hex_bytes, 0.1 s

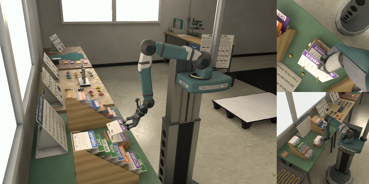R -87 796 1337, -94 29 -20, 26 95 17, 1, tips 15 38 124, 21 54 125, 4 54 125. Base. Camera 1750, 1 38 92, 100 -2 0

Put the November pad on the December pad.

7FC83280E7AC7F6807E958007EE802801813802800817802800800800
